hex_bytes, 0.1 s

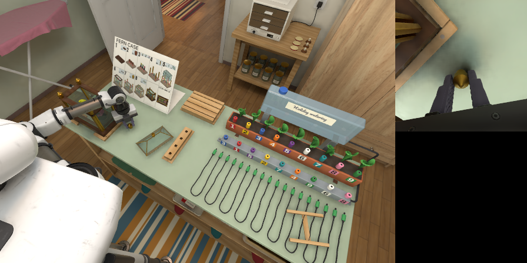R -348 892 639, 0 100 -1, 87 1 50, 24. Base. Camera 916, 1 83 56, 100 -1 0

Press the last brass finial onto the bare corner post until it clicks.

800800800800800800FFF800800800
